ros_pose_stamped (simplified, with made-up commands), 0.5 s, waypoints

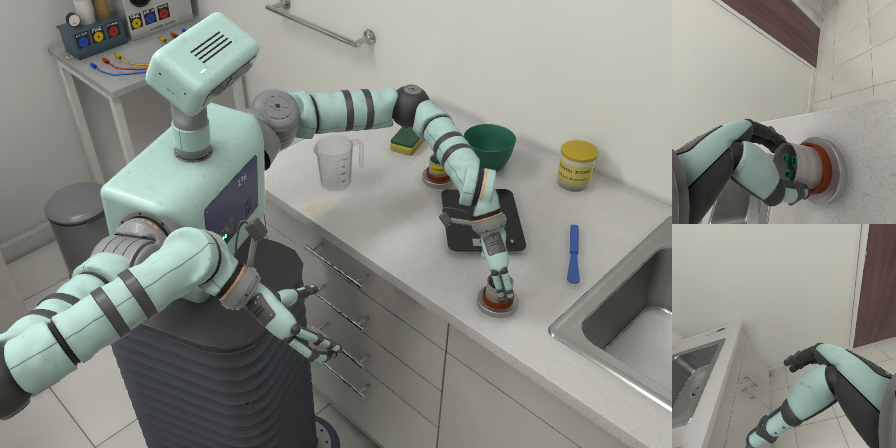R 394 -243 296, 49 68 -54, 65 -70 -30, 81, tips 13 -10 103, 18 89 104, 3 90 105. L 577 169 54, 24 15 -96, -51 86 1, 44, tips 13 -11 104, 20 -68 105, 6 -66 106. Base. Camera 711 -845 1031, -33 69 -64, 91 40 -4
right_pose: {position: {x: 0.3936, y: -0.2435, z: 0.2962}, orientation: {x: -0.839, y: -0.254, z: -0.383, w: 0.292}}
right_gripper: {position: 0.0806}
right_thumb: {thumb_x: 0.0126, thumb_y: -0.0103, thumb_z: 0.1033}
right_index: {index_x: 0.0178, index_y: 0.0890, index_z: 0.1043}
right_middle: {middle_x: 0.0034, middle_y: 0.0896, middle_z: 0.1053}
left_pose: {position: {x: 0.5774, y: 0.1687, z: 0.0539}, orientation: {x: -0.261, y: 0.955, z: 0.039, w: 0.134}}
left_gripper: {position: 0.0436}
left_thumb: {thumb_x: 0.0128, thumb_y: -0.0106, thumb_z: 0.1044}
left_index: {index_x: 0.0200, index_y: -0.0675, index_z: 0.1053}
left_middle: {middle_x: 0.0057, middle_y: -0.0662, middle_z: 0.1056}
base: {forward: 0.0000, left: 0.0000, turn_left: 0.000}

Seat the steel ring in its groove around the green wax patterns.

right_pose: {position: {x: 0.3946, y: -0.2430, z: 0.2962}, orientation: {x: -0.839, y: -0.254, z: -0.384, w: 0.291}}
left_pose: {position: {x: 0.5781, y: 0.1695, z: 0.0554}, orientation: {x: -0.261, y: 0.955, z: 0.041, w: 0.132}}
left_gripper: {position: 0.0505}
left_thumb: {thumb_x: 0.0135, thumb_y: -0.0066, thumb_z: 0.1044}
left_index: {index_x: 0.0202, index_y: -0.0717, index_z: 0.1057}
left_middle: {middle_x: 0.0058, middle_y: -0.0700, middle_z: 0.1057}
